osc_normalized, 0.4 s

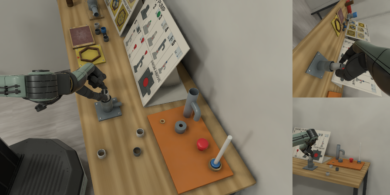R 495 103 108, 61 11 -79, -16 99 2, 11, tips 19 36 149, 21 78 150, 9 54 76, -14 51 67. Base. Camera 668 -426 745, -2 63 -78, 100 4 0

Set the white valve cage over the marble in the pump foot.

[-0.001, -0.001, -0.118, 0.000, 0.000, 0.000, 1.00, 0.000, 0.000, 0.000, 0.000, 0.000, 0.000, 0.000, 0.000, 0.000, 0.000, 0.000, 0.000, 0.000, 0.000, 0.000]
